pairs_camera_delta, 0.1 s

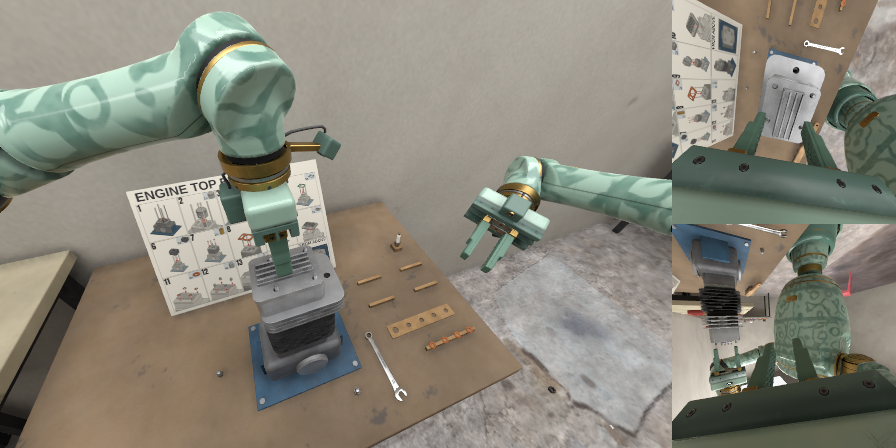R 231 55 406, -66 68 -33, 75 55 -36, 25. L -79 38 349, 1 74 67, 36 62 -69, 51. Base. Head 0 41. Camera 565, 0 -75 -66

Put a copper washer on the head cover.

R: position x=+6 y=+34 z=+19 rotation rx=+12.5 ry=-5.8 rz=-13.1 | L: position x=-27 y=-32 z=-12 rotation rx=+6.0 ry=-1.2 rz=-7.7 | base forward=+0 left=+0 turn_left=+0.0
